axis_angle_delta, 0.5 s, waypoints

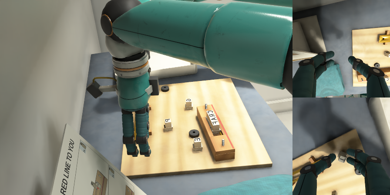R 651 -209 44, 1 0 -100, -30 -95 0, 25, tips 0 -22 146, 12 21 147, -12 20 147. L 585 183 145, 0 3 -100, -3 -100 -3, 33, tips 0 26 146, 12 -25 147, -12 -24 146. Base. Camera 485 659 526, 15 -85 -51, -99 -10 -11

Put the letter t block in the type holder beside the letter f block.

right position: 0.0 0.0 0.0; gripper: 0.6; thumb: 0.0 1.1 0.0; index: 0.0 -1.0 0.0; middle: 0.0 -0.9 0.0
left position: 0.0 0.0 0.0; gripper: 3.3; thumb: 0.0 0.0 0.0; index: 0.0 0.0 0.0; middle: 0.0 0.0 0.0
base: 0.0 0.0 0.0
